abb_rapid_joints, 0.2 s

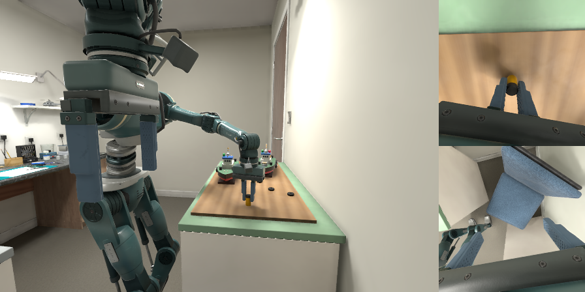R joints 138 15 123 86 31 62 109, 355 -579 264, 0 0 -100, 0 -100 0, 110. L joints 76 -12 -95 43 -98 78 -49, 518 -88 42, 0 0 -100, -96 27 0, 19. Torso joints 462. Base. Camera 502 -806 330, -13 98 -13, 99 13 0
T_ROB_R: MoveAbsJ [138.2,15.2,122.5,86.4,31.3,61.5,109.4], vmax, fine, tool0;
T_ROB_R: g_MoveTo 110.0;
T_ROB_L: MoveAbsJ [76.0,-11.9,-95.4,43.3,-97.7,78.4,-49.0], vmax, fine, tool0;
T_ROB_L: g_MoveTo 19.1;
Set_torso [462.2];
Set_base [0.0,0.0,0.0];

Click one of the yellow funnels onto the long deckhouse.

T_ROB_R: MoveAbsJ [138.3,15.1,122.5,86.4,31.3,61.5,109.4], vmax, fine, tool0;
T_ROB_L: MoveAbsJ [78.9,-8.0,-94.3,50.5,-96.7,81.0,-46.1], vmax, fine, tool0;
T_ROB_L: g_MoveTo 0.0;
Set_base [0.1,0.0,0.0];
